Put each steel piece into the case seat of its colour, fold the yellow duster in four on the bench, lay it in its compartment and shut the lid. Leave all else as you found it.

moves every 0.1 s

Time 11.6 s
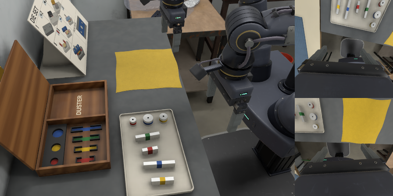C545 R520629444500600500476500597110e579554493 L545626362500600500476500597110e622554353

R501499500 L501499500
B504496500
B513487500
L499500502 B524476500
B531469500
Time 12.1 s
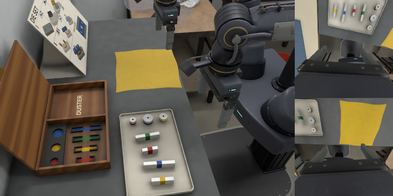C545 R512628449500600500476500597110e573554497 L538625366500600500476500597110e616554356

R498501503 B532468499
B525475499
B513487500
hold
hold
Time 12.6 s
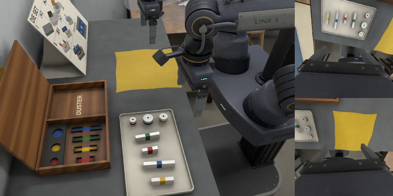C545 R502628455500600500476500597110e561554505 L528625373500600500477500597110e604554364

hold
hold
hold
hold
hold
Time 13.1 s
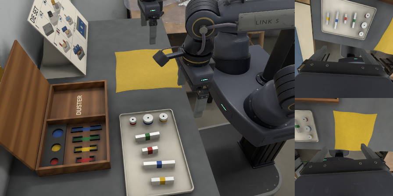C545 R502629455500600500476500597110e561554504 L527626373500600500477500597110e604554364

L495514495500502501460
L489529488499503503460
L484541483499504504460
L482545481499505505500
L481548480499506505460
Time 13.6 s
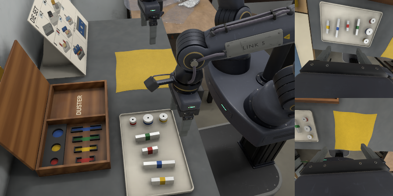C545 R502629455500600500476500597110e561554504 L520643366495600499483500599076e597555363

L480548480499506505460
L480549480499506505464
L481547481499506505500
L484541483499505505500
L487530487499504504500
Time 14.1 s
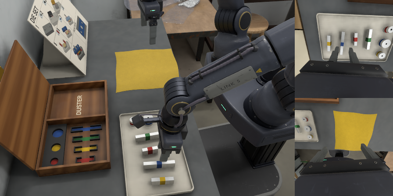C545 R502629455500600500476500597110e561554505 L510667356488599499493500600033e581561358

L493516493
L498506497
hold
hold
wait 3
L501498501
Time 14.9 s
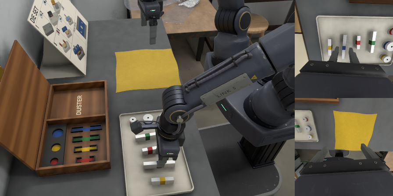C545 R502629455500600500476500597110e561554505 L509670355486599499494500600033e578563357

hold
hold
hold
L500508501
L500516501
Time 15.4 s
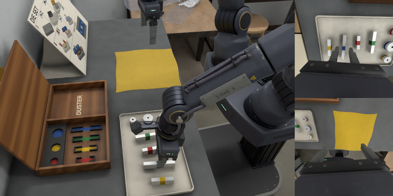C545 R502629455500600500476500597110e561554505 L509672355486599499494500600033e578563357

L501520501
L501518500
L501510500
hold
hold
L500499501500500501468
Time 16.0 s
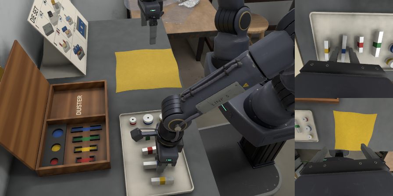C545 R502629455500600500476500597110e561554505 L509678355486599499494500600033e574566357

hold
hold
L501499500
hold
hold
L501497500
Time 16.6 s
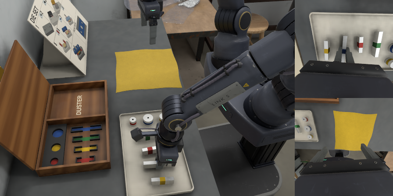C545 R502629455500600500476500597110e561554505 L509678355486599499494500600011e574566357

L500484501
L496470503
L483464510
L470471518500499500500
L459482525
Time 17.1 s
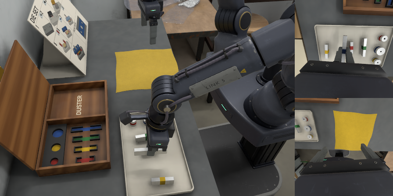C545 R502629455500600500476500597110e561554505 L500665360486599499493500600011e575564359

L455493527500499500500
L453498528500498500500
L453499527
L454498527500499501500
L454498527500499501500
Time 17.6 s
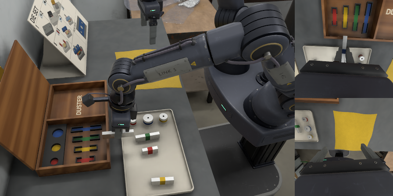C545 R502629455500600500476500597110e561554505 L475664375486599499491500600011e557573367

L453498528500499501500
L454499527500498501500
L454503528
L457509525500499501500
L470518518
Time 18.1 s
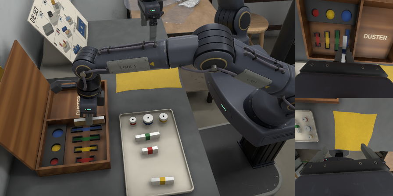C545 R502629456500600500476500597110e561554505 L452667389487599498489500599011e538591380

L483522509
L493516504
hold
L501499499
hold
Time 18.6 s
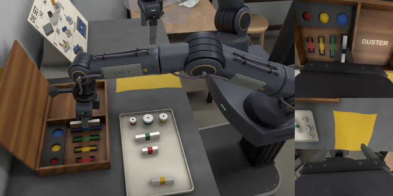C545 R502629455500600500476500597110e561554505 L449673390486599498489500599011e534598383

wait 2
L501498500
hold
L501499499500499500500
L501501499
L501503499
L502504500
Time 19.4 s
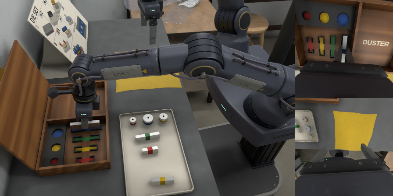C545 R502629455500600500476500597110e561554505 L449674390486599498488500599011e534598383

L502505500
L501504500
L501503499
hold
L501499500
hold
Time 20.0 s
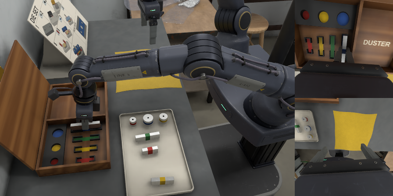C545 R502629456500600500476500597110e561554505 L449675390486599498488500599011e533599383

hold
hold
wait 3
L501497499
L501495499
L501495499
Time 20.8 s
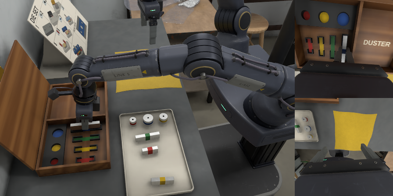C545 R502629455500600500476500597110e561554505 L449674390486599498488500599011e534598383

hold
L501500500
L501503500
L502505500
hold
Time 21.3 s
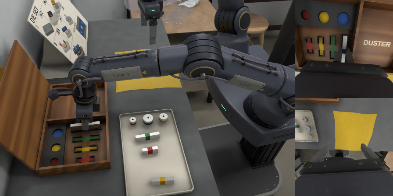C545 R502629455500600500476500597110e561554505 L449675390486599498488500599011e533599383

hold
L501499500
L501499500
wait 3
L502498499
hold
hold
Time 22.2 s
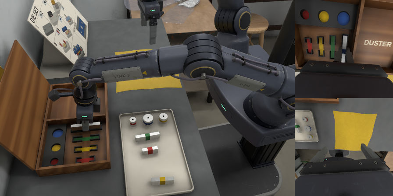C545 R502629455500600500476500597110e561554505 L449676390486599498488500599011e534599382

L501501500
L501503500500500500510
L501503500500500500508
hold
hold
